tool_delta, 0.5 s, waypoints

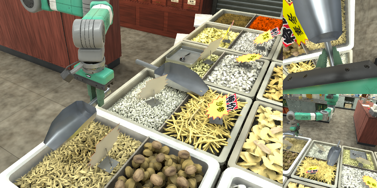R -138 456 629, -2 100 6, -86 -5 51, 18. Base. Camera 596, 0 57 82, 100 0 0

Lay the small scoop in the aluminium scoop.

R397494443506501460482 B500500500
